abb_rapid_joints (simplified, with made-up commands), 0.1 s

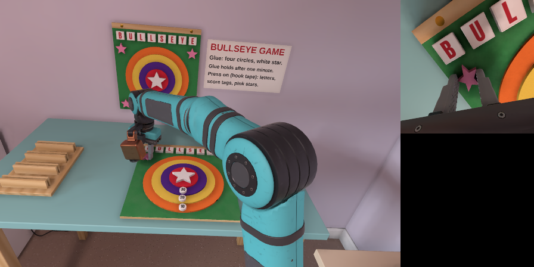R joints -48 14 92 0 73 -130, 551 543 26, 0 0 -100, -4 -100 0, 29. Camera -145 188 600, 84 18 -52, 25 -96 8
MoveAbsJ [-47.9,14.1,92.3,0.0,73.2,-129.8], v10, fine, tool0;
g_MoveTo 29.3;

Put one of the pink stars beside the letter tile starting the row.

MoveAbsJ [-48.0,14.2,92.4,0.0,73.1,-129.8], v10, fine, tool0;
g_MoveTo 50.3;
